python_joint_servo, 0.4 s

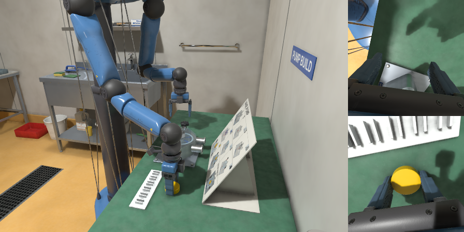R joints 2 20 59 0 -79 -24, 546 -233 15, 0 0 -100, -38 92 0, 55. L joints -10 -25 125 0 -100 -46, 277 180 113, 0 0 -100, 83 56 0, 94. Torso joints 819. Base. Camera 995 -783 596, -57 72 -38, 79 62 -2
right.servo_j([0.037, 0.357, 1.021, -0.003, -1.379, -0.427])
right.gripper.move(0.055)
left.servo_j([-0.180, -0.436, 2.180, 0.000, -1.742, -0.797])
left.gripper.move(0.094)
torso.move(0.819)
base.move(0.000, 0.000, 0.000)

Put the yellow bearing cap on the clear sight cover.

right.servo_j([0.027, 0.318, 1.185, -0.003, -1.503, -0.417])
right.gripper.move(0.045)
left.servo_j([-0.179, -0.438, 2.182, 0.000, -1.742, -0.798])
